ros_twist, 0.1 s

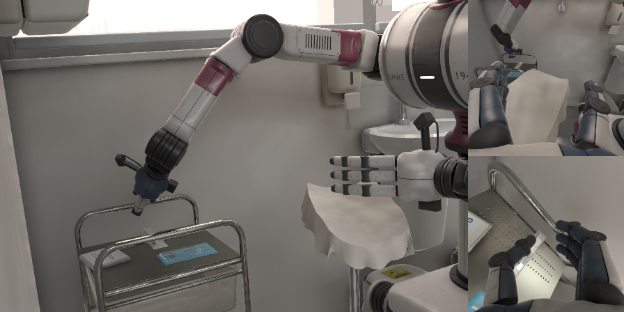R 734 -442 782, 11 -75 -65, -59 -58 56, 33, tips 0 -26 145, 23 24 146, 0 24 146, -23 24 146. L 446 70 899, 9 -99 -7, -99 -8 -6, 126, tips 0 76 145, 23 -74 147, 0 -74 147, -23 -74 147. Camera 998 716 1092, -41 -90 -18, -90 42 -8

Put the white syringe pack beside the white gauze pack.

right_twist: {linear: {x: -0.029, y: 0.076, z: -0.026}, angular: {x: 0.31, y: -0.36, z: -0.81}}
right_gripper: {position: 0.033}
right_thumb: {thumb_x: 0.000, thumb_y: 0.000, thumb_z: 0.000}
right_index: {index_x: 0.000, index_y: 0.000, index_z: 0.000}
right_middle: {middle_x: 0.000, middle_y: 0.000, middle_z: 0.000}
right_ring: {ring_x: 0.000, ring_y: 0.000, ring_z: 0.000}
left_twist: {linear: {x: 0.000, y: 0.000, z: 0.000}, angular: {x: 0.00, y: 0.00, z: 0.00}}
left_gripper: {position: 0.126}
left_thumb: {thumb_x: 0.000, thumb_y: 0.000, thumb_z: 0.000}
left_index: {index_x: 0.000, index_y: 0.000, index_z: 0.000}
left_middle: {middle_x: 0.000, middle_y: 0.000, middle_z: 0.000}
left_ring: {ring_x: 0.000, ring_y: 0.000, ring_z: 0.000}
